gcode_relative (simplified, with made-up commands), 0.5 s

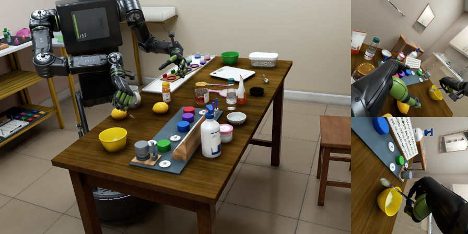R 548 7 892, 32 -55 -77, 86 51 0, 0, tips 18 35 107, 20 53 107, 6 44 67, -10 41 60, -21 40 54. L 329 310 943, 55 -80 -26, -82 -57 1, 96, tips 15 10 124, 21 -103 125, 4 -104 125, -12 -104 122, -28 -101 104. Base. Camera 1904 -155 1514, -86 25 -45, 32 94 -9

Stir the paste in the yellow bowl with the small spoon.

T1 G91 G1 X-62.6 Y88.0 Z-75.8 A25.1 B13.7 C-7.8 S0.0
T1 M100 (index) -0.6 1.4 0.7
